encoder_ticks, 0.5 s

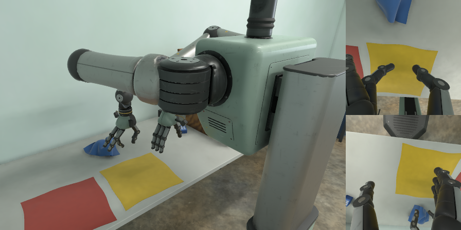R joints 99 8 -111 111 -69 2 92, 400 10 172, 0 0 -100, -18 98 0, 126, tips 0 -76 145, 23 74 146, 0 74 146, -23 74 147. L joints 91 19 -113 79 -68 5 -119, 577 116 120, -1 0 -100, -1 -100 0, 39, tips 0 29 145, 23 -102 129, 0 -27 147, -23 -102 129. Torso joints 806. Base. Camera -280 563 684, 70 -59 -41, -64 -77 2
3178,2136,787,3315,1268,2067,3097,126,0,-76,145,23,74,146,0,74,146,-23,74,147,3086,2261,760,2952,1276,2108,695,39,0,29,145,23,-102,129,0,-27,147,-23,-102,129,806,0,0,2048

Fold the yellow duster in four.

3178,2137,787,3316,1268,2067,3096,126,0,-76,145,23,74,147,0,74,146,-23,74,147,3080,2218,768,2930,1269,2110,716,39,0,29,145,23,-102,130,0,-27,147,-23,-103,129,806,0,27,2048
